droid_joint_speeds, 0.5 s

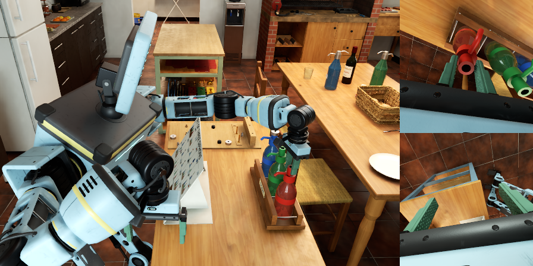R joints 132 57 -73 111 110 -115 -51, 421 -298 359, 0 -1 -100, -94 -34 0, 110. L joints 123 23 -84 47 89 -100 -119, 666 253 249, 0 0 -100, -59 80 0, 31. Torso joints 412. Base. Camera 699 -749 941, -31 80 -50, 93 37 2

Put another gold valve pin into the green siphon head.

[0.00, 0.00, 0.00, 0.00, 0.00, 0.00, 0.00, 0.00, 0.07, -0.01, 0.03, -0.04, -0.01, -0.07, -0.02, 0.67, 0.000, 0.000, 0.000, 0.000]
